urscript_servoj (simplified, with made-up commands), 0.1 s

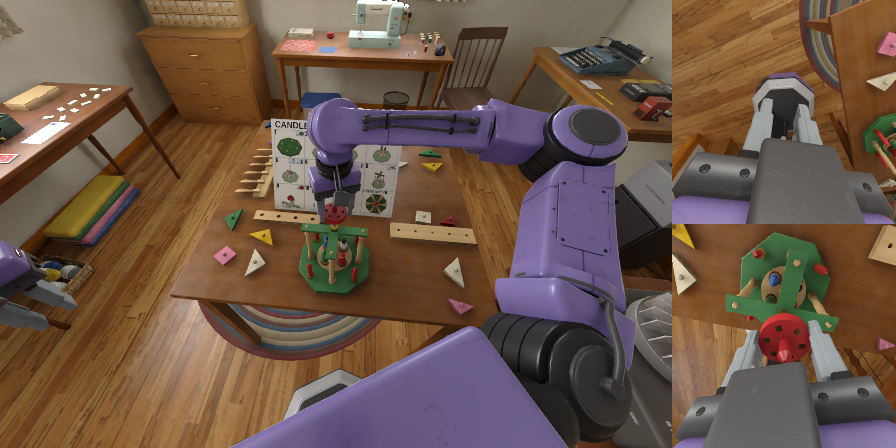R joints 116 49 74 112 -40 -105 99, 456 -167 1005, 1 0 -100, -9 -100 0, 54. L joints 131 78 68 120 61 128 -154, 403 329 1050, 0 0 -100, 50 -87 0, 27. Torso joints 717. Base. Camera 119 -29 1426, 56 -24 -79, -39 -92 0
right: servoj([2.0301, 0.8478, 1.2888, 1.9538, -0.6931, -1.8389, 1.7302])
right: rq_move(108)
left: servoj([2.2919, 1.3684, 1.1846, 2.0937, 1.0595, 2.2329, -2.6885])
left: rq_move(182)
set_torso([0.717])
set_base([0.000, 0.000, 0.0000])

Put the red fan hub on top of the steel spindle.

right: servoj([2.0199, 0.8435, 1.2839, 1.9481, -0.6989, -1.8277, 1.7309])
right: rq_move(132)
set_base([0.000, 0.000, 0.0004])
